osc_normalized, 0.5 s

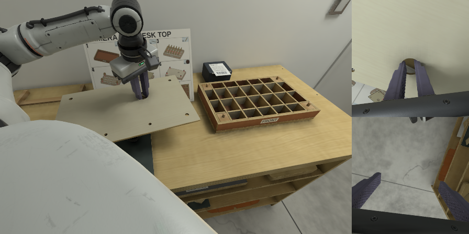R 335 -367 161, 0 0 -100, 53 85 0, 128. L 376 426 128, 12 18 -98, -99 3 -11, 19. Base. Head 41 46. Camera 131 54 466, 52 46 -72, 66 -75 0

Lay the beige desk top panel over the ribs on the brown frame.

[0.000, 0.000, 0.000, 0.000, 0.000, 0.000, -1.00, 0.000, 0.000, 0.000, 0.000, 0.000, 0.000, 0.50, 0.000, 0.000, -0.100, 0.000, 0.000]
